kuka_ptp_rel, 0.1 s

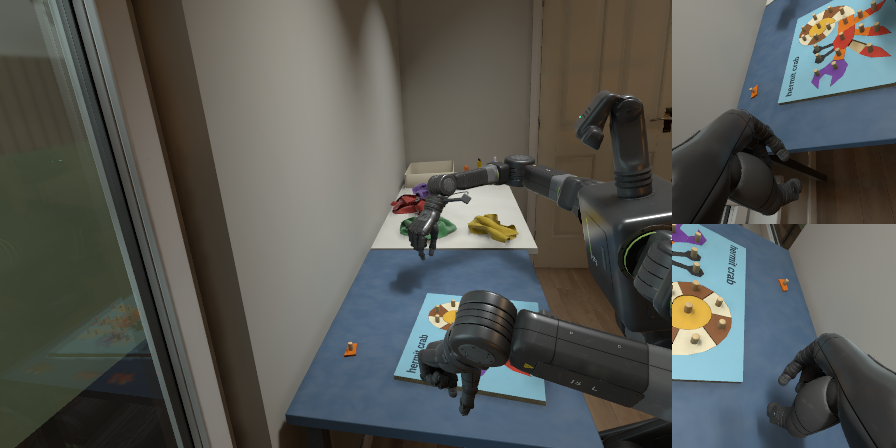R joints 114 64 -100 104 107 -55 -18, 513 -234 127, 0 0 -100, 57 82 0, 12, tips 15 28 124, 15 66 126, 6 43 74, -10 40 66, -22 40 59. L joints 116 89 -94 98 122 -79 -53, 418 419 153, 0 0 -100, -45 89 0, 12, tips 15 -27 124, 16 -66 125, 7 -44 74, -10 -40 66, -22 -39 60. Torso joints 172. Base. Camera 407 981 639, 29 -91 -30, -96 -27 -11

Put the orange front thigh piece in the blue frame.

R: PTP_REL {A1 -0.47, A2 -4.45, A3 -1.32, A4 -1.69, A5 -2.40, A6 2.39, A7 4.34}
R: GRIP(11.7)
L: PTP_REL {A1 -0.32, A2 -0.05, A3 -0.29, A4 -0.06, A5 -0.01, A6 0.36, A7 -0.24}
L: GRIP(12.1)
SET_torso({t1 2.0})
